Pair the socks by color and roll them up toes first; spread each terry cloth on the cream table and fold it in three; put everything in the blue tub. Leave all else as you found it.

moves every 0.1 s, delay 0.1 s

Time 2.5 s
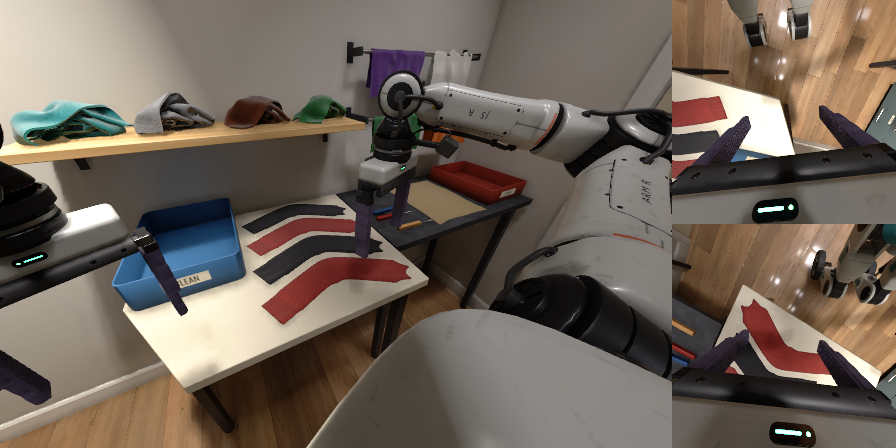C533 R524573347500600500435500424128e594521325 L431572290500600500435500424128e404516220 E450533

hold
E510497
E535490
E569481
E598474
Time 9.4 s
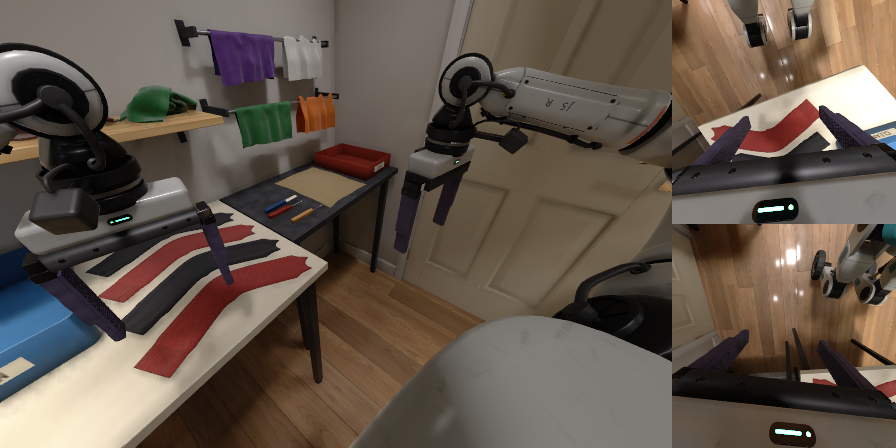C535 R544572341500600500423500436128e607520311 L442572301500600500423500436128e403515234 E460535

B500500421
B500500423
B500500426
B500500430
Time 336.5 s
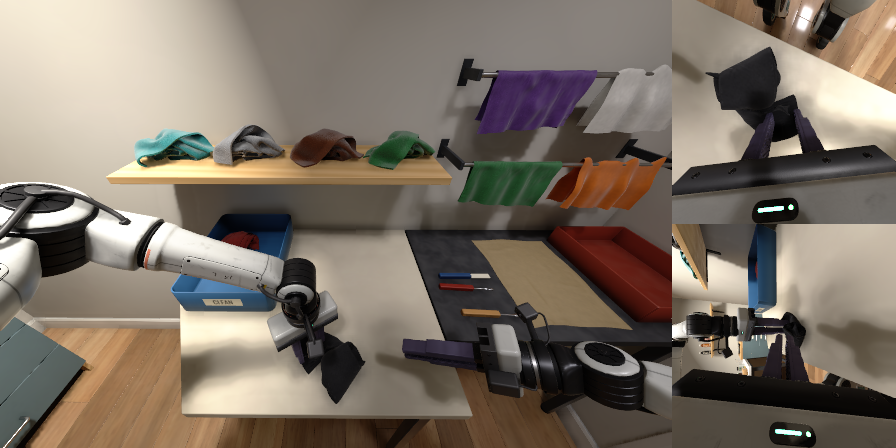C538 R533614299415542530540591486007e637547234 L485642309501600501414501450038e419539299 E500538

L499498500
L500494500
L501491501500500501500
L503493504
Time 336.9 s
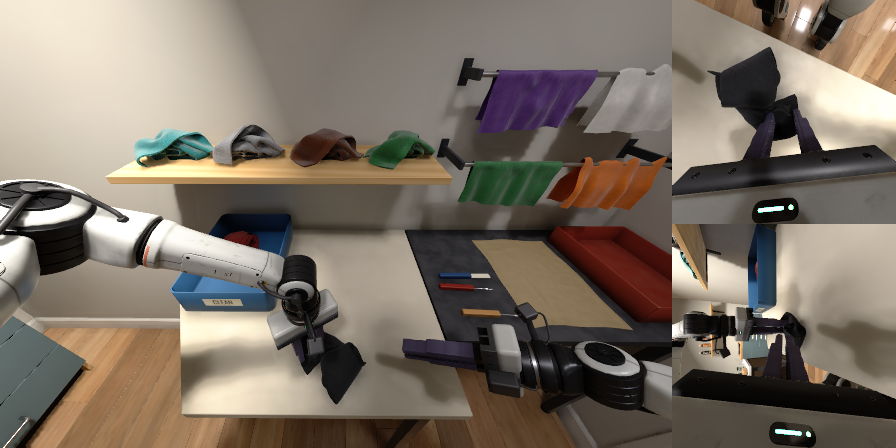C538 R533614299415542530540591486007e637547233 L485640309500600500414500450035e419538298 E500538

L505497506501500499500
L504503505501500498500
L502508502501500498500
L501509501
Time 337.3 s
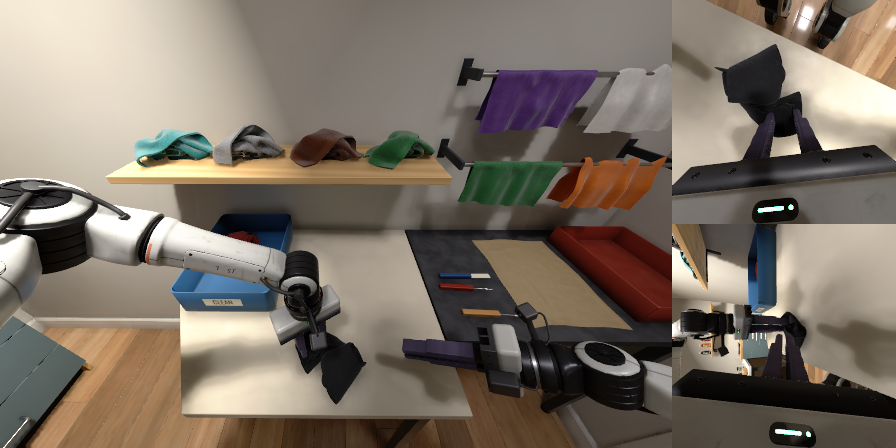C538 R533614299415542530540591486007e637547233 L486640311502600501414502450035e419537299 E500538

L500507500
hold
hold
hold
hold
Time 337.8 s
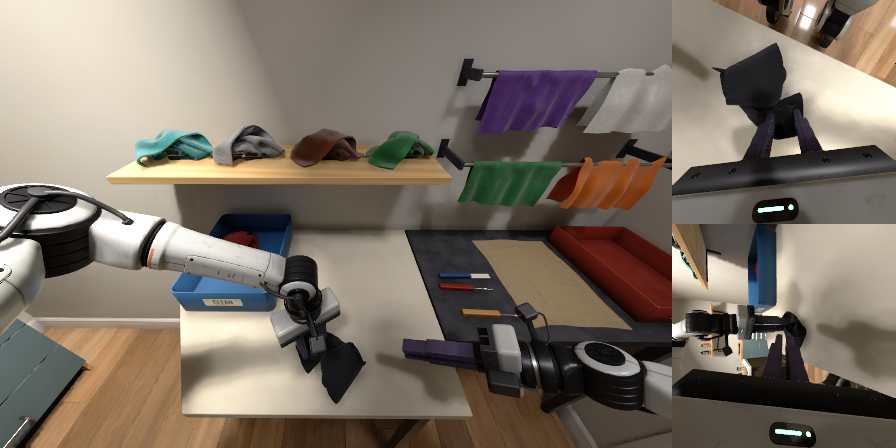C538 R533614299415542530540591486007e637547234 L487642311503600502414503450035e419539299 E500538

L500503500
hold
hold
L499504500
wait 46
L499504499500500501497
hold
hold
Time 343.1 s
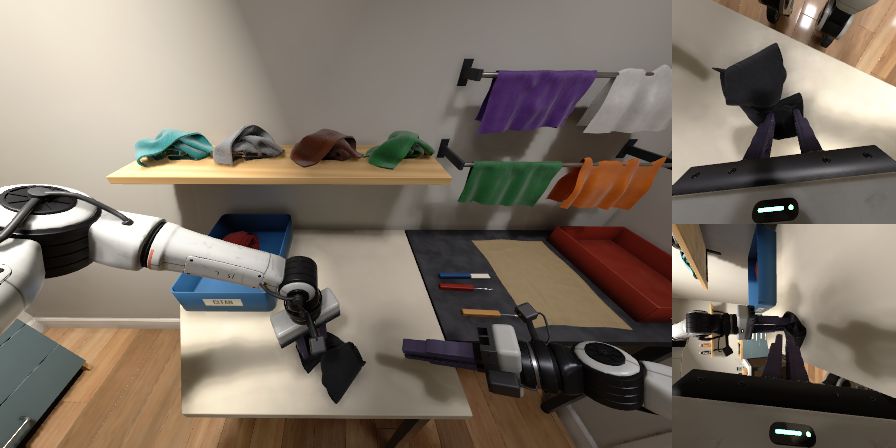C538 R533614299415542530540591486007e637547234 L487642311503600502414504450035e419539299 E500538

L499504500499500500508
L499504499499500501497
hold
L499505499
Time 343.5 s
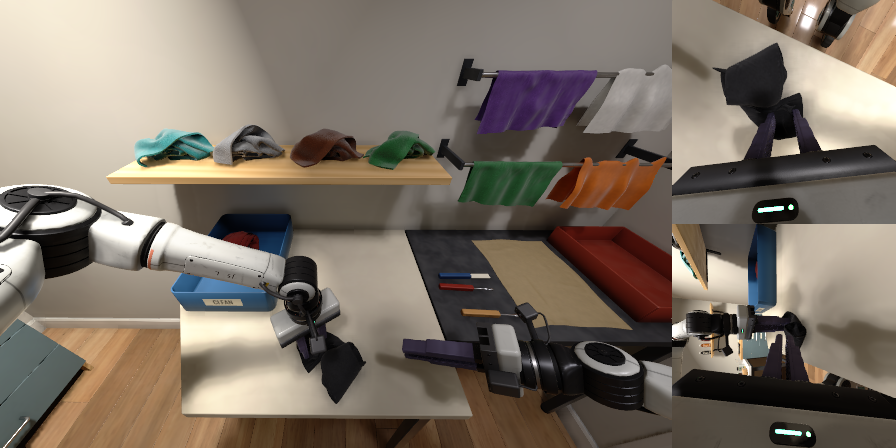C538 R533614299415542530540591486007e637547234 L487642311503600502414504450033e419539299 E500538

hold
L498504499499500501497
L498505499
L498505499499500501497
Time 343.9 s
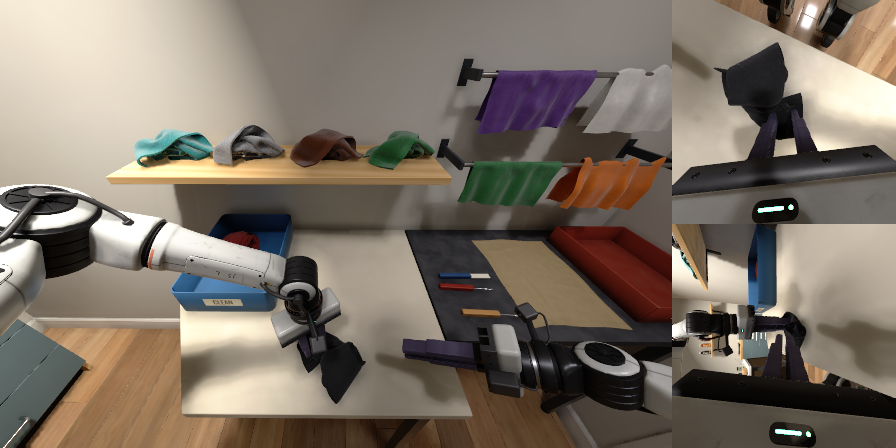C538 R533614299415542530540591486007e637547234 L487642311503600502414504450027e419539299 E500538

hold
L497505498499500501497
hold
L497505499499500502497
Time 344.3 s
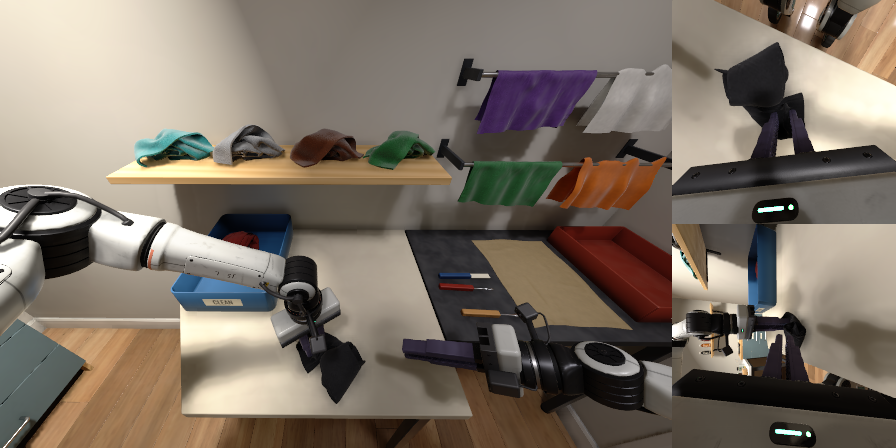C538 R533614299415542530540591486007e637547234 L487642311504600502414504450022e419539299 E500538

hold
L497505498499500501497
hold
L497505498499499501497
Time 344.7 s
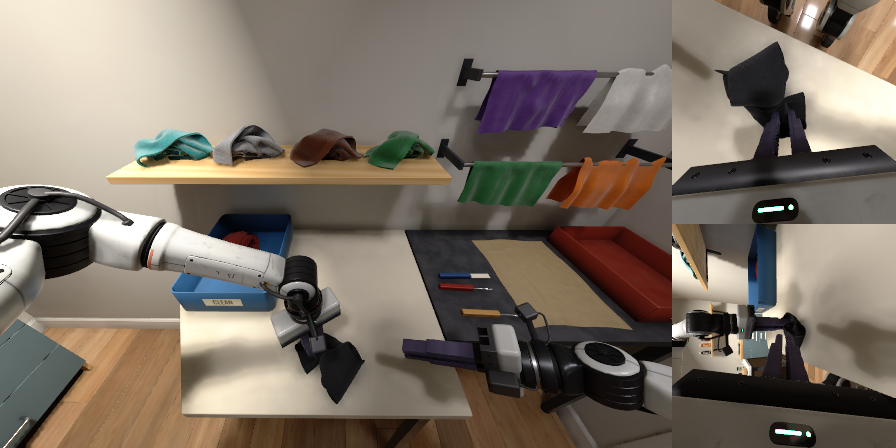C538 R533614299415542530540591486007e637547234 L487642311504600502414504450017e419539299 E500538

hold
L497505499499500502497
hold
L497506499499500501497
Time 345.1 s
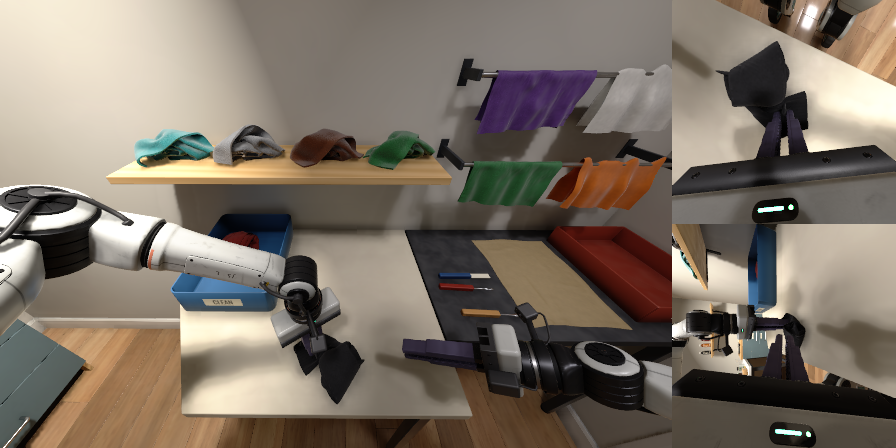C538 R533614299415542530540591486007e637547234 L487642311503600502414504449012e419539299 E500538

hold
L497505498499500501497
hold
hold
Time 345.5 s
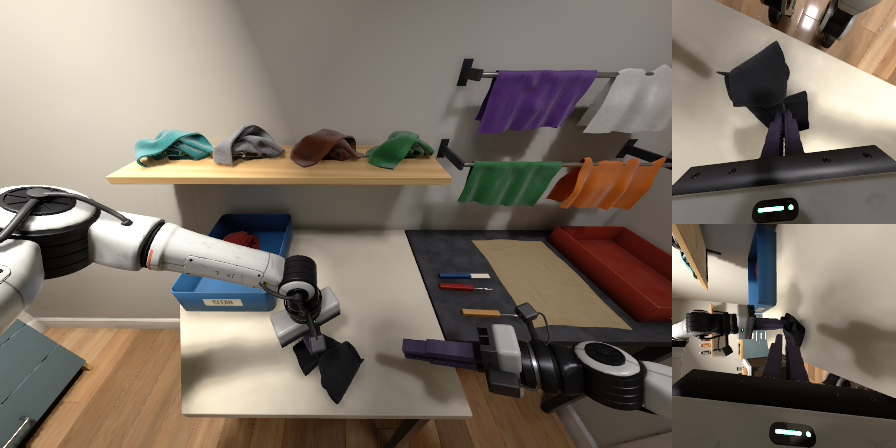C538 R533614299415542530540591486007e637547234 L487642311504600502414504449004e419539299 E500538

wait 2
L498505498499500502508
hold
L497506498
hold
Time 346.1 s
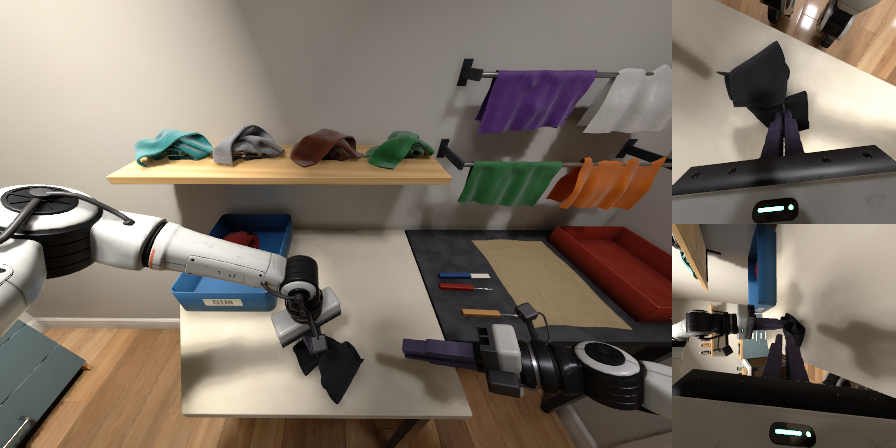C538 R533614299415542530540591486007e637547234 L487642312503600502414504449005e419539299 E500538

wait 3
L498503498500500500492
L498501498
L498499499500500499500
L498496498501500497500
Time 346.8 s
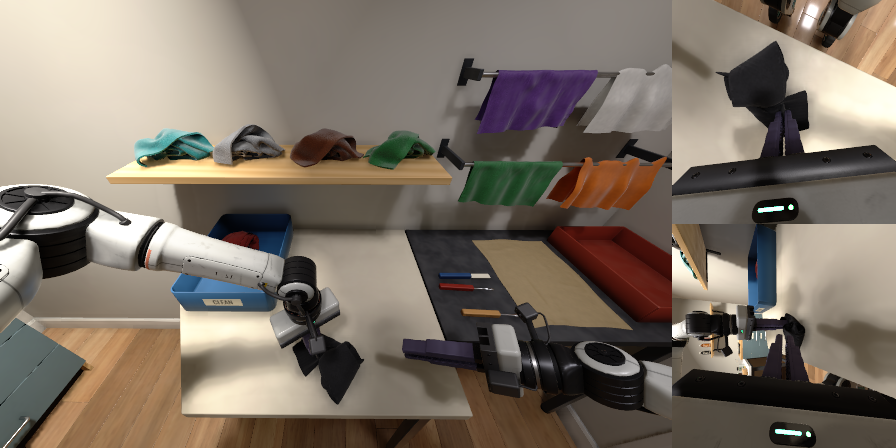C538 R533614299415542530540591486007e637547233 L487641311504600503414505449004e419539299 E500538

L497495497502500496500
L496496495502500496500
L497498495502500497500
L498499496501500498500
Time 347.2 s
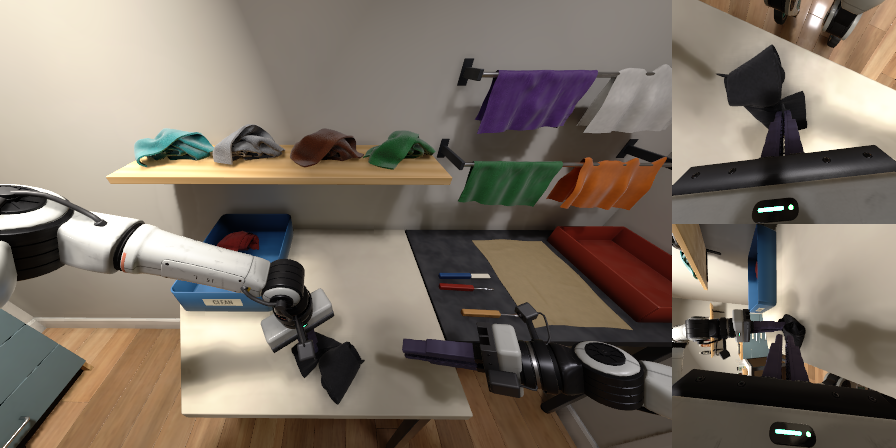C538 R533614299415542530540591486007e637547233 L485640309510599505414511450004e413538297 E500538

L499499497
hold
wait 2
L500500500500500500536
hold
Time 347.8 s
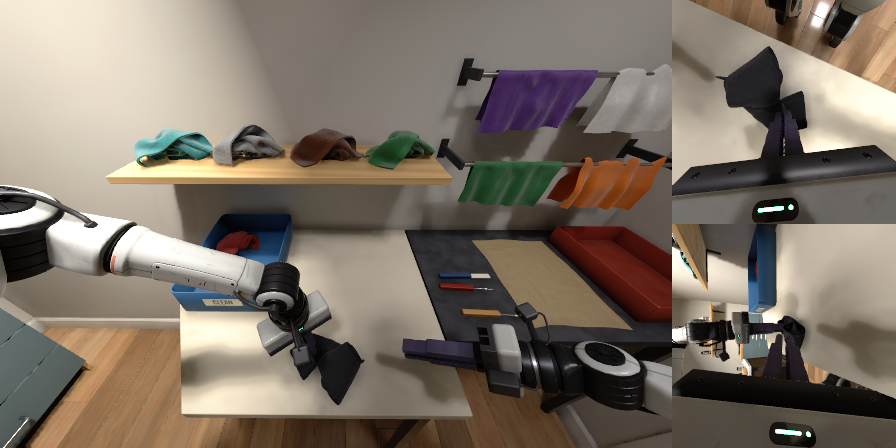C538 R533614299415542530540591486007e637547233 L485639308511599506414512450004e411538296 E500538

hold
hold
hold
hold
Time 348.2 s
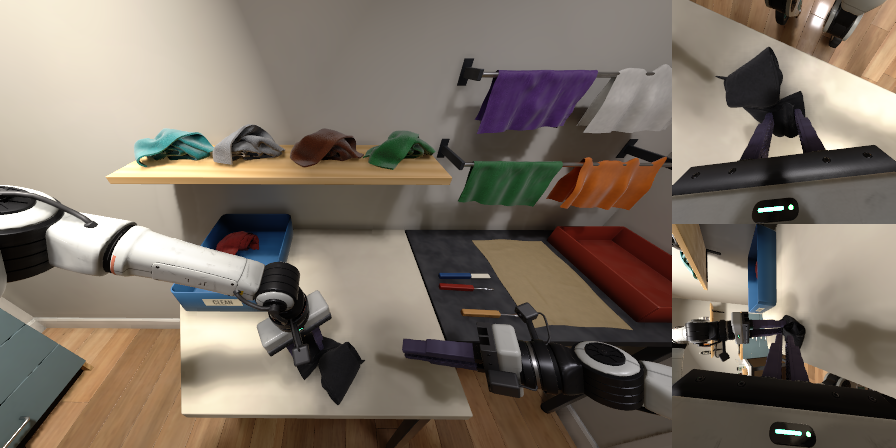C538 R533614299415542530540591486007e637547233 L485639308511599506414512450040e411538296 E500538

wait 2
L499501501501500500500
L498501502501500499500
L497501502501500499500
L497502502501500499500
L499503501
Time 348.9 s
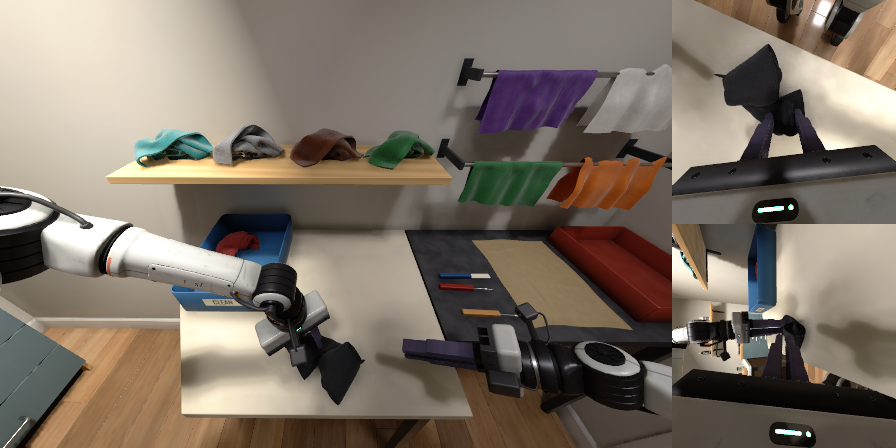C538 R533614299415542530540591486007e637547233 L484640309512599507415514450040e410538296 E500538

L500504500
L500504500
L500503500
L500502500
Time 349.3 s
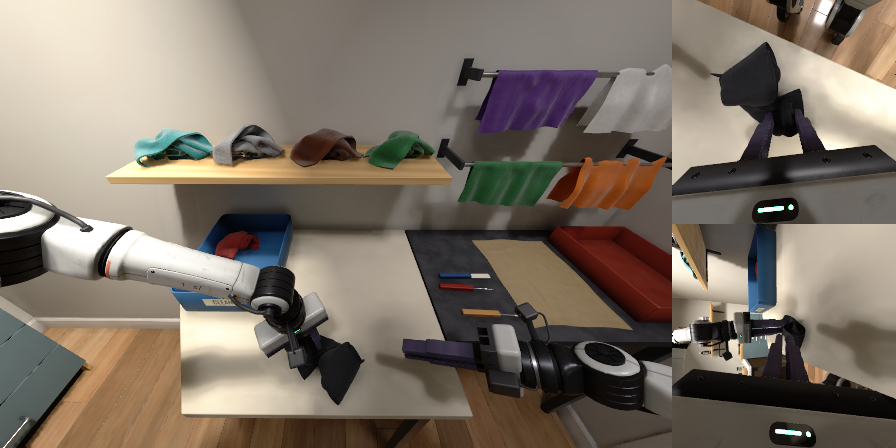C538 R533614299415542530540591486007e637547233 L484641309512599508415515450040e410539295 E500538

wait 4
L500501500
L500503500
hold
L500503500
hold
L500504500
hold
hold
